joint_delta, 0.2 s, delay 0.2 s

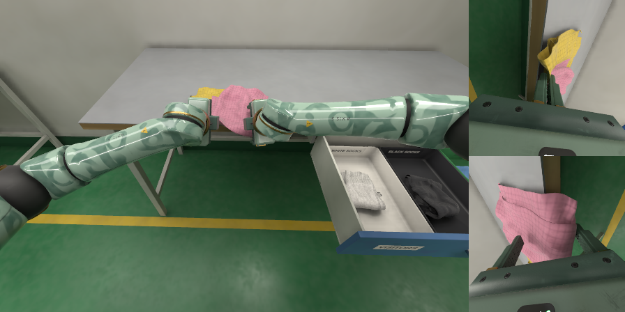R joints 110 23 -105 93 -160 65 155, 720 -56 141, 74 16 -65, -64 -10 -76, 95. L joints 85 26 -72 102 44 -88 2, 706 75 169, 82 -10 -56, 55 -7 83, 3. Torso joints 126. Base. Head 0 48. Camera 252 0 516, 67 0 -74, 0 -100 0

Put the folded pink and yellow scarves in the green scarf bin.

R500502500505491503504493 L500500500500500500500497
